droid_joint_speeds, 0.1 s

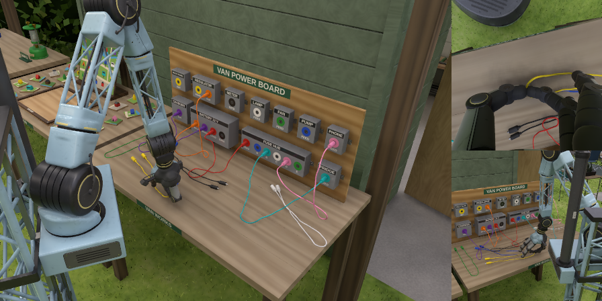R joints -52 33 -15 145 -56 -14 -7, 376 277 23, 10 17 -98, -24 96 14, 0, tips 0 -11 159, 30 96 176, 0 8 162, -30 95 176. Torso joints 534. Base. Camera 178 -888 985, 29 79 -54, 94 -34 1

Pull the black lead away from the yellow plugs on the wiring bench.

[-0.05, 0.05, -0.07, 0.02, 0.07, -0.08, -0.08, 0.89, 0.000, -0.074, 0.009, 0.000, 0.096, -0.069, 0.000, 0.100, 0.019, 0.000, 0.015, -0.009, 0.000, 0.000, 0.000, 0.00]
